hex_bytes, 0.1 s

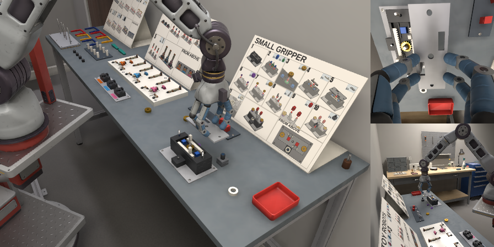R 74 502 723, 1 100 0, 84 -1 54, 36, tips 18 -26 146, 18 26 146, -18 26 146, -18 -29 146. Camera 619, 0 56 83, 100 0 0

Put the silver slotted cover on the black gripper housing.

800800800800800800D3F800800800800800800800800800800800800
